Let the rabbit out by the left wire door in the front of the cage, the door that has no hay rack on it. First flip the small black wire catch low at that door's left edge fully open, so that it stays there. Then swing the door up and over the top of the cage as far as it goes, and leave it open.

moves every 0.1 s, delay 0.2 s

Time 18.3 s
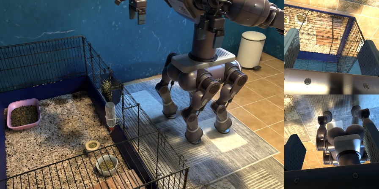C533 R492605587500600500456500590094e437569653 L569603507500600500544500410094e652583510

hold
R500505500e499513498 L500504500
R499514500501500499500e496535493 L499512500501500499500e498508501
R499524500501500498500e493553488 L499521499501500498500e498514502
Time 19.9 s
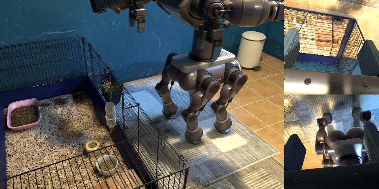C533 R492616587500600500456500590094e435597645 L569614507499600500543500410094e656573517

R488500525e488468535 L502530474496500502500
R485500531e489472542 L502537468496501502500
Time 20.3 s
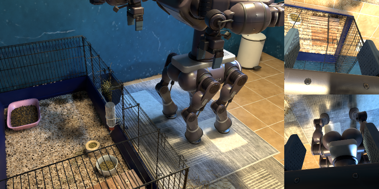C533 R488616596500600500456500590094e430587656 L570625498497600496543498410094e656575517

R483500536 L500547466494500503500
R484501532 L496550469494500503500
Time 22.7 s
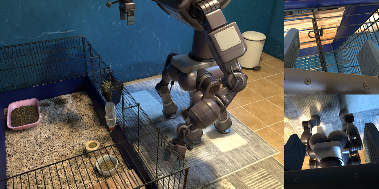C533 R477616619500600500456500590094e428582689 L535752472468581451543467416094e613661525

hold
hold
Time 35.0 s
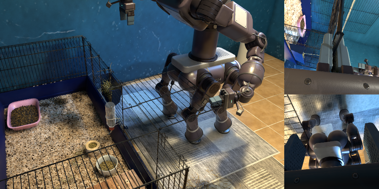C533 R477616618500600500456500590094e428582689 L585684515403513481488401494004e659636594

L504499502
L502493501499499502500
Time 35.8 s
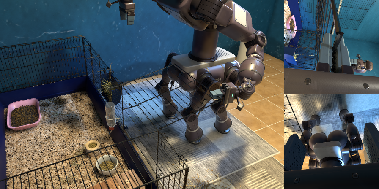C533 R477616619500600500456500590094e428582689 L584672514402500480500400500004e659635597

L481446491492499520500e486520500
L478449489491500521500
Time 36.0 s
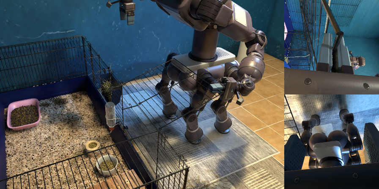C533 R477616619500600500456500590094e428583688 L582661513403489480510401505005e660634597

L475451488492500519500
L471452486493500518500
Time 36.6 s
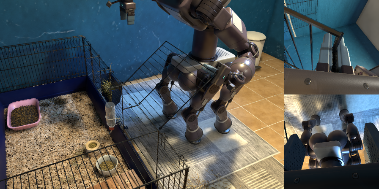C533 R477616619500600500456500590094e428582688 L567629506415450486547415523005e650649591

L454468478498500507500
L452473477501500502500
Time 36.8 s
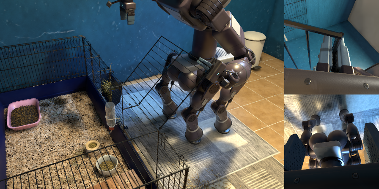C533 R477615619500600500456500590094e428582688 L560620503420440489555421527005e644656583

L449478476502501498500
L448483475504501495500
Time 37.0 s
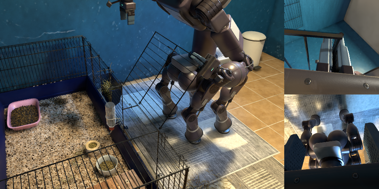C533 R477616619500600500456500590094e428582688 L552613499423437490558424528005e639661574

L446487475505500493500
L445491474506500491500
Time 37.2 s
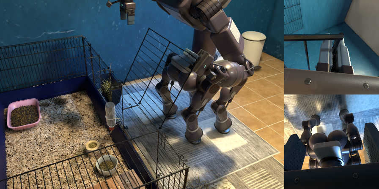C533 R477616619500600500456500590094e428582689 L542607494421439489557422528004e636662562

L444495474506500490500
L443500474507499489500
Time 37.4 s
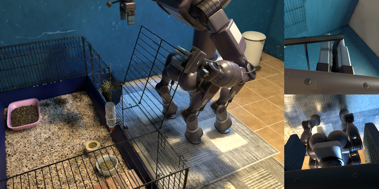C533 R477616619500600500456500590094e428582689 L532603489418444488552419526004e634661549

L443504474508498489500
L444509474509497488500
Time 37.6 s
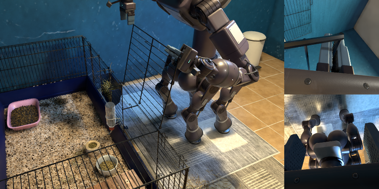C533 R477616619500600500456500590094e428582689 L521600484415450485546414523004e631657536

L444513474509496488500
L445517475509495488500
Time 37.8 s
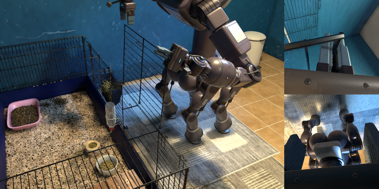C533 R477616619500600500456500590094e428582689 L510599478411457482539410519004e627651523

L446521475509493489500
L447525476509493489500
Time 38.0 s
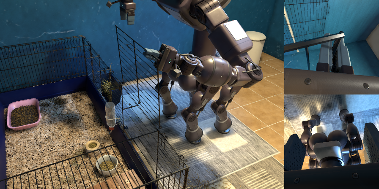C533 R477616619500600500456500590094e428582688 L499600473409466479532406516005e622644511

L448528477509493488500
L450532479508493488500
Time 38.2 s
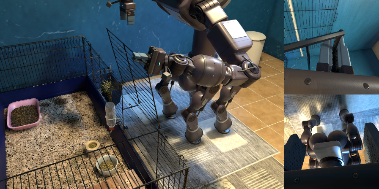C533 R477616619500600500456500590094e428582688 L489603467407474473524404512005e615638503

L452535480508493488500
L454539481508493487500
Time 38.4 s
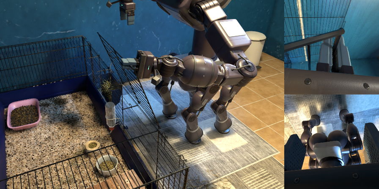C533 R477616619500600500456500590094e428582688 L478607462406483469516402508005e607633496

L456542483508493486500
L459545485507494486500
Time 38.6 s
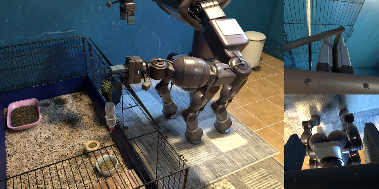C533 R477616619500600500456500590094e428582688 L469613457407492465507400504005e599628491

L461547486507494487500
L463551488506495487500
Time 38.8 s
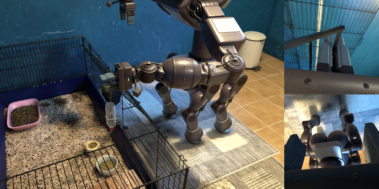C533 R477616619500600500456500590094e428582688 L460621453408503462497400499005e590623487

L466553490506496487500
L469555492507498486500
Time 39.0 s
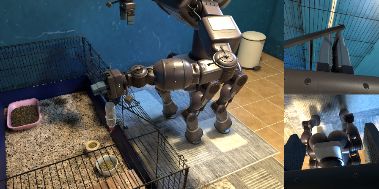C533 R477616619500600500456500590094e428582688 L452630449410514460487401494005e582618484

L472556494507498486500
L477553497506498487500
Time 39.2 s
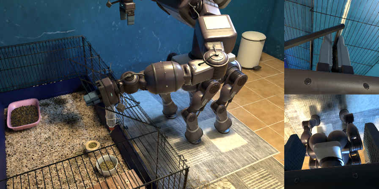C533 R477616618500600500456500590094e428582688 L446640445412524460478403490004e572616484

L482548499505498488500
L486541501504498489500
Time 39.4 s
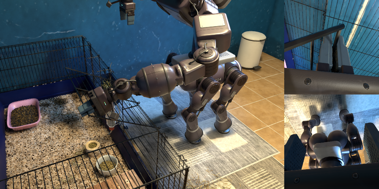C533 R477616619500600500456500590094e428582688 L440650443415535461469406485004e563614483

L490535503503498491500
L492528504502498492500
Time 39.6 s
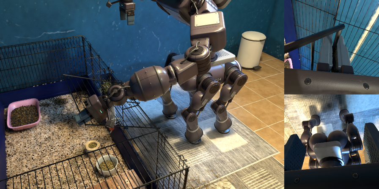C533 R477616618500600500456500590094e428582688 L437659441418543463462410481004e555612484

L494523505502498494500
L495517506501498495500
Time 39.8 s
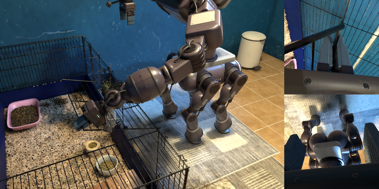C533 R477616618500600500456500590094e428582688 L436665440420548464457412479004e549610485

L496512506
hold
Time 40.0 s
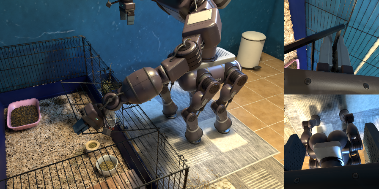C533 R477616618500600500456500590094e428582688 L435668440422552464454414477004e545609486

L498504507
hold
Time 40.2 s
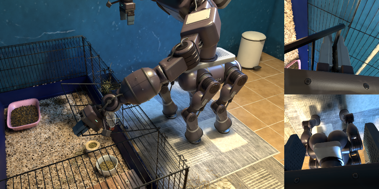C533 R477616618500600500456500590094e428582688 L435670440423553464452415477004e543609487

L498503507500499499500
hold
L498503507
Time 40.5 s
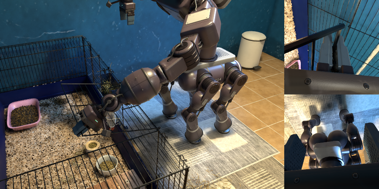C533 R477616618500600500456500590094e428582688 L435670440423553464452415477004e543609487

hold
L499501504
L500500500500499500510
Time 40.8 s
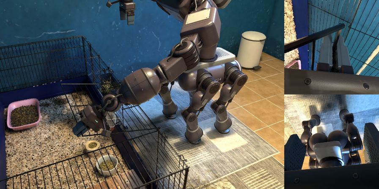C533 R477616618500600500456500590094e428582688 L435670440423553464452415477004e543609487

hold
hold
hold
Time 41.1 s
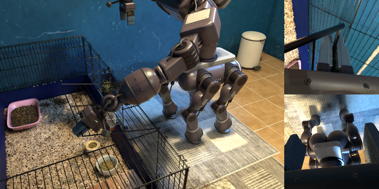C533 R477616619500600500456500590094e428582688 L435670440423553464452415477004e542609487

hold
hold
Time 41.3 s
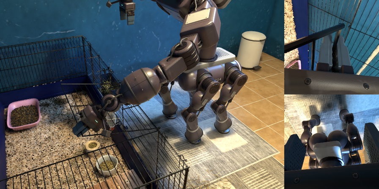C533 R477616619500600500456500590094e428582688 L435670440423553464452415477011e542609487

L501499500
L505497502
L510494504
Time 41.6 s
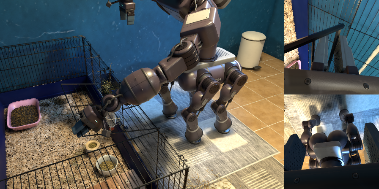C533 R477616619500600500456500590094e428582688 L435670440423553464452415477014e542609487

L517490509
L524486514
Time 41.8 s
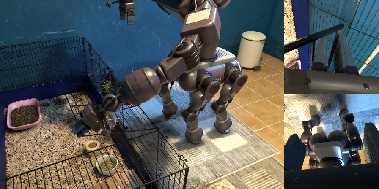C533 R477616618500600500456500590094e428582688 L435669439423553464453415477013e544609487

L530476511
L532471513500500499540
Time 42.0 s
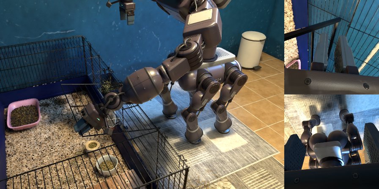C533 R477616619500600500456500590094e428582688 L438668442423553464452415477014e548609485

L532463513500500500540
L530458512500500500540
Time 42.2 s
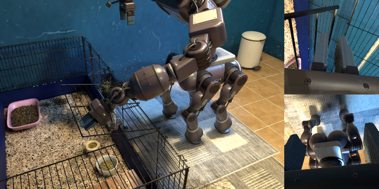C533 R477616619500600500456500590094e428582688 L444663444424553463452415476014e557607483

L525461510500500500540
L518467507500500500540
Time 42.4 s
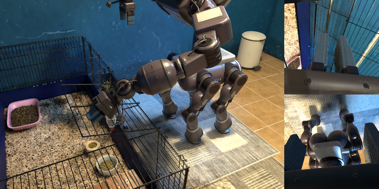C533 R477616619500600500456500590094e428582688 L450656447424553463452415477014e565601480

L512476505500500499540
L509483503500500499540
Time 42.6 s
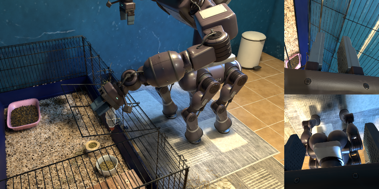C533 R477616619500600500456500590094e428582689 L455648450424553463452415477031e571594479

L505490502500500500534
hold
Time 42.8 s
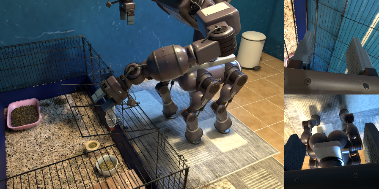C533 R477616619500600500456500590094e428582688 L458642451424553463452415477060e575590479

hold
hold
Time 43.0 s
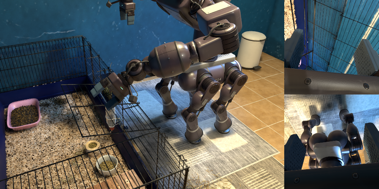C533 R477616619500600500456500590094e428582688 L460640451424554463452416477089e576588479

hold
hold
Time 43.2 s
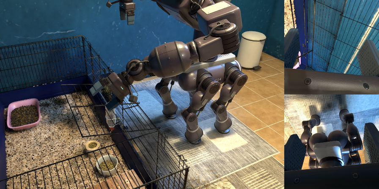C533 R477616619500600500456500590094e428582688 L459640451424553463452415477094e576588479

hold
hold
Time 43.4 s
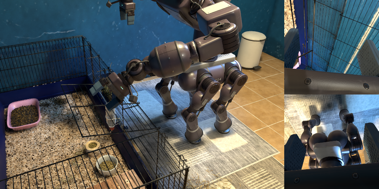C533 R477616619500600500456500590094e428582688 L460640451424553463452415477094e576588479

hold
hold
